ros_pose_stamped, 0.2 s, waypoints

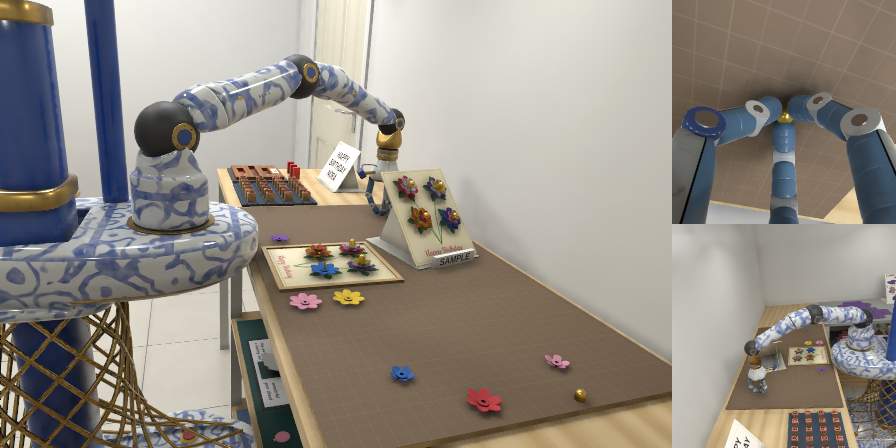R 618 285 25, 0 0 -100, 17 99 0, 7, tips 0 -11 146, 10 6 146, -11 6 146. Base. Camera 108 -894 402, 29 90 -32, 96 -28 7
pose: {position: {x: 0.6178, y: 0.2853, z: 0.0247}, orientation: {x: -0.086, y: -0.996, z: 0.000, w: 0.001}}
gripper: {position: 0.0072}
thumb: {thumb_x: 0.0000, thumb_y: -0.0106, thumb_z: 0.1458}
index: {index_x: 0.0100, index_y: 0.0058, index_z: 0.1459}
middle: {middle_x: -0.0110, middle_y: 0.0063, middle_z: 0.1456}
base: {forward: 0.0000, left: 0.0000, turn_left: 0.000}

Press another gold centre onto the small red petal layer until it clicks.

pose: {position: {x: 0.6179, y: 0.2854, z: 0.0271}, orientation: {x: -0.086, y: -0.996, z: 0.000, w: 0.001}}
gripper: {position: 0.0000}
thumb: {thumb_x: 0.0000, thumb_y: 0.0035, thumb_z: 0.1382}
index: {index_x: -0.0073, index_y: -0.0048, index_z: 0.1346}
middle: {middle_x: 0.0064, middle_y: -0.0033, middle_z: 0.1343}
base: {forward: -0.0001, left: 0.0000, turn_left: 0.000}
